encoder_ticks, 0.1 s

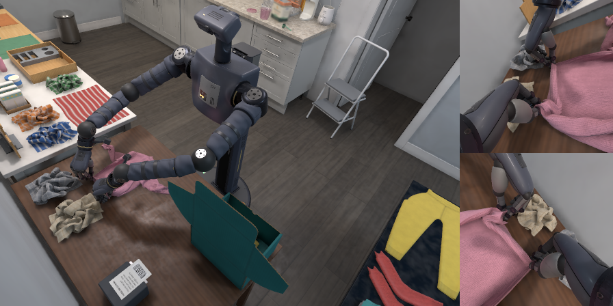R joints 51 30 -52 66 61 -53 -7, 670 -179 23, -3 5 -100, 85 52 0, 0, tips 16 39 125, 22 51 126, 4 47 125, -13 47 121, -28 49 109. L joints 72 9 -91 52 86 -39 -8, 661 -35 29, -4 -4 -100, -66 75 -1, 0, tips 15 -41 125, 23 -54 127, 3 -49 124, -12 -47 122, -27 -49 109. Torso joints 704. Base. Camera 877 757 1057, -56 -43 -71, -69 72 11
2632,2386,1453,2804,2746,1440,1964,0,16,39,125,22,51,126,4,47,125,-13,47,121,-28,49,109,2865,2151,1014,2638,3024,1602,1961,0,15,-41,125,23,-54,127,3,-49,124,-12,-47,122,-27,-49,109,704,0,0,2048

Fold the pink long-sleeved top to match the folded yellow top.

2632,2386,1453,2804,2746,1440,1964,0,22,82,99,18,24,112,5,36,118,-13,48,122,-28,49,109,2864,2150,1014,2636,3024,1603,1961,0,22,-85,98,19,-27,113,5,-39,119,-12,-47,122,-27,-50,109,704,0,0,2048
